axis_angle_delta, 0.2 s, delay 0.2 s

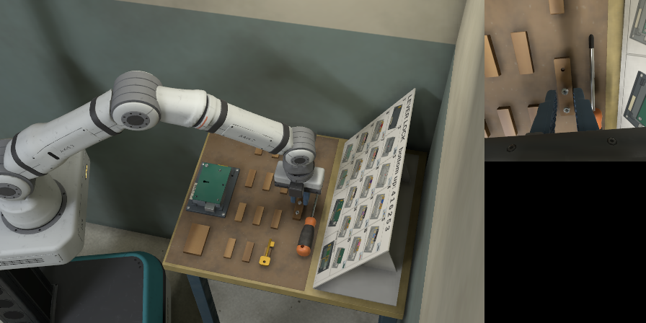R 715 -31 40, -1 0 -100, 95 -31 -1, 20. Base. Camera 645 -918 1544, -4 56 -83, 100 -6 -8

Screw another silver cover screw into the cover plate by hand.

position: 0.0 0.1 -1.3
base: 0.0 0.0 0.0
